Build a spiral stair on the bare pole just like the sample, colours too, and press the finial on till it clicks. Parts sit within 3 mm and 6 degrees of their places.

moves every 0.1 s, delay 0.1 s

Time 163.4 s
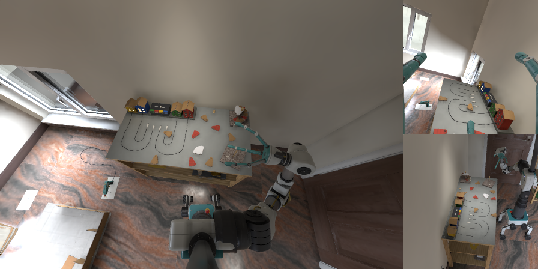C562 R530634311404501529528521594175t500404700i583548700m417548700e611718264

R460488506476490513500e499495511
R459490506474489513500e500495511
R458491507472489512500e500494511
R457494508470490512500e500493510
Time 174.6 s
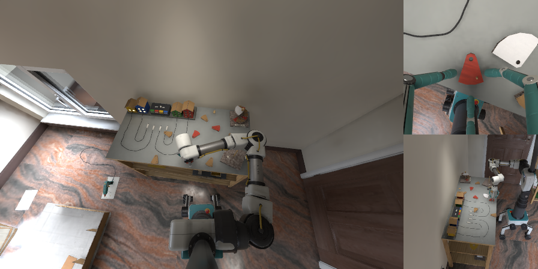C562 R477728323500600500597500476058t500465700i531518700m470518700e568659325

R499507499
R499515499
R499519499
R499516499
R499509499
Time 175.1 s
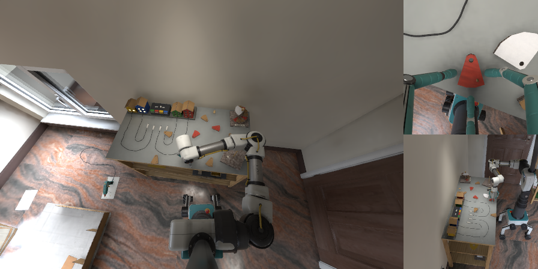C562 R477732323500600500597500476058t500465700i531518700m470518700e568662324

hold
R499501499
hold
hold
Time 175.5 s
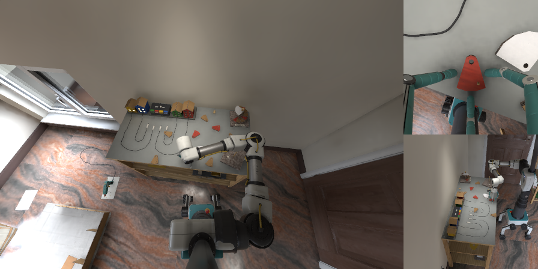C562 R477735323500600500597500476058t500465700i531518700m470518700e568663324

hold
R499501499
R499502499
R499504499
R499504499
R499504499
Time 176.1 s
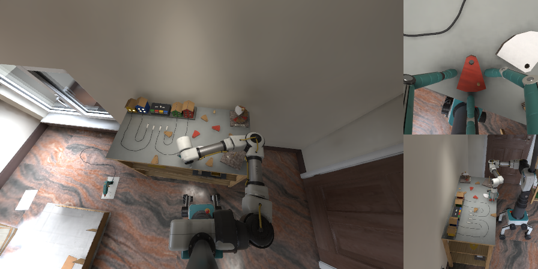C562 R477736323500600500597500476058t500465700i531518700m470518700e568664324

R499499499
hold
hold
hold
